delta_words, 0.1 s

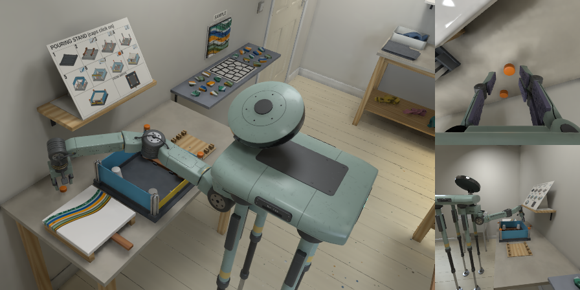R -525 1199 1162, -12 96 25, -88 2 -48, 46. Base. Camera 2085, 7 62 78, 99 -11 0

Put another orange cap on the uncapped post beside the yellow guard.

R left 9 down 10 away 13 tipnear 1 cw 1 B500500500
